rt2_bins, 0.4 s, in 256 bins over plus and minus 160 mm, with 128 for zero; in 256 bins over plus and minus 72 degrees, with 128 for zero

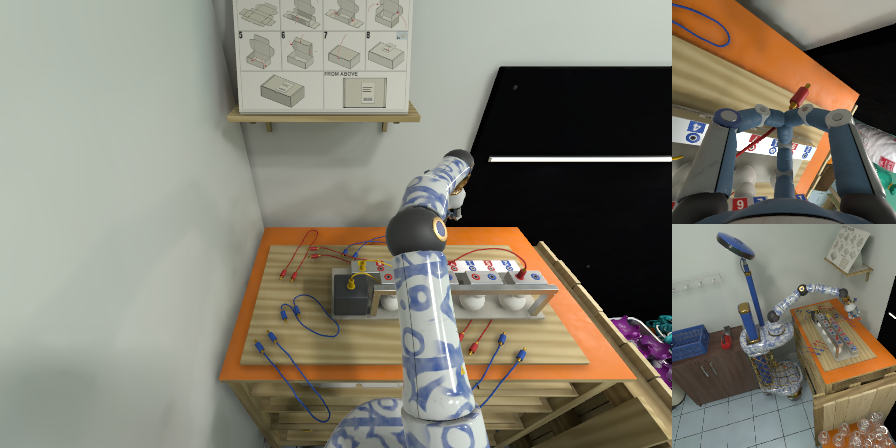R 727 -204 1064, 39 -23 -89, -5 -97 22, 0, tips 0 -7 134, 6 4 135, -6 5 135. Base. Head 0 40. Camera 25 151 1603, 76 0 -64, 0 -100 0

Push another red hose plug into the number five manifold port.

0 122 110 73 129 130 109 254 128 129 127 126 127 126 129 127 126 128 128 128 128 128
